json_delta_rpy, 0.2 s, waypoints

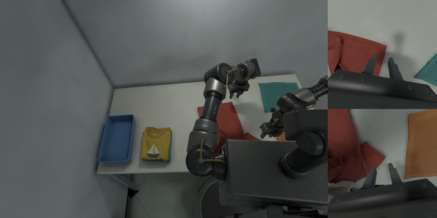R 336 -103 100, -2 5 -100, 23 -97 -6, 34. L 607 40 99, 2 7 -100, 23 -97 -6, 34. Base. Camera -132 276 1074, 53 18 -83, 12 -98 -14

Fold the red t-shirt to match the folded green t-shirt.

{"right": {"position": {"x": -0.7, "y": 1.1, "z": -9.1}}, "left": {"position": {"x": 0.3, "y": 1.0, "z": -9.2}}}
